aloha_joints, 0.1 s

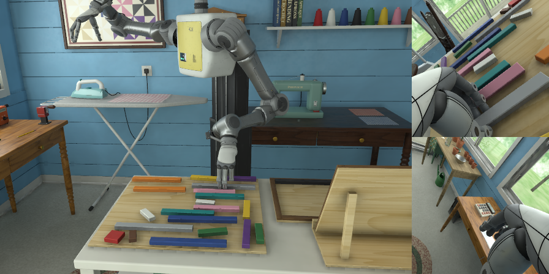R joints 51 85 -12 118 -97 94 -137, 495 -332 547, 0 0 -100, 100 0 0, 104, tips 9 -10 133, 25 112 135, 7 113 135, -11 113 131. L joints -37 12 0 123 -17 -61 54, 259 460 25, 1 1 -100, -64 -77 -1, 19, tips 16 -32 134, 26 -68 135, 7 -67 134, -11 -44 70. Torso joints 868. Base. Camera 948 1423 604, -51 -80 -31, -84 54 -2
[-0.652, 0.204, 0.003, 2.141, -0.295, -1.072, 0.946, 0.18, 0.016, -0.032, 0.134, 0.026, -0.068, 0.135, 0.007, -0.067, 0.134, -0.011, -0.044, 0.070, 0.890, 1.487, -0.213, 2.059, -1.693, 1.640, -2.392, 1.00, 0.009, -0.010, 0.133, 0.025, 0.112, 0.135, 0.007, 0.113, 0.135, -0.011, 0.113, 0.131, 0.868, 0.000, 0.000, 0.000]

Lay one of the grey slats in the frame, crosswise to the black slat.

[-0.653, 0.212, 0.005, 2.152, -0.274, -1.090, 0.940, 0.04, 0.016, -0.037, 0.133, 0.025, -0.065, 0.135, 0.007, -0.068, 0.135, -0.011, -0.044, 0.068, 0.895, 1.485, -0.215, 2.058, -1.694, 1.643, -2.391, 1.00, 0.009, -0.010, 0.133, 0.025, 0.112, 0.135, 0.007, 0.113, 0.135, -0.011, 0.113, 0.131, 0.868, 0.000, 0.000, 0.000]
